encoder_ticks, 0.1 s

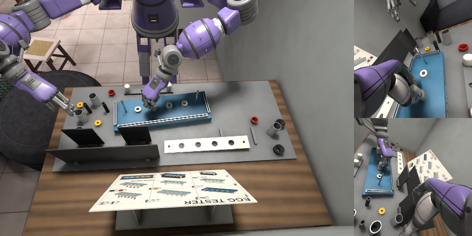R joints 113 55 -67 67 106 -81 -46, 593 -317 233, 0 0 -100, 53 85 0, 96, tips 15 -12 123, 23 106 124, 6 106 125, -10 40 66. L joints 132 29 -118 107 70 -35 42, 511 -9 102, 1 1 -100, -66 75 0, 17, tips 14 -31 124, 24 -63 125, 6 -63 125, -10 -42 57. Torso joints 411. Base. Camera 989 58 797, -49 4 -87, 6 100 1
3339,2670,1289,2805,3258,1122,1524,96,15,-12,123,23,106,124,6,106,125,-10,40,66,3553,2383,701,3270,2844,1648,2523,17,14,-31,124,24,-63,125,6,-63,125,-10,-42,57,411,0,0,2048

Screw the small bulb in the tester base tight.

3339,2671,1289,2808,3258,1123,1525,96,15,-12,123,23,106,124,6,106,125,-10,40,66,3543,2389,707,3209,3105,1698,2129,3,16,-40,121,23,-58,124,6,-56,123,-10,-42,57,411,0,0,2048
